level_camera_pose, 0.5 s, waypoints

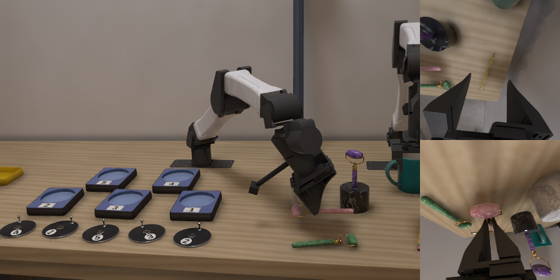R 196 542 1100, 53 85 -4, 8 -1 100, 11. L 434 458 1099, 2 100 -2, 96 -3 -27, 75. Camera 586, -2 31 95, 100 8 0
R549635525553585496508499600011 L609615525502600498596497473075

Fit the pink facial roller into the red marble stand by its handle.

R550625535557582504542466584001 L608615525
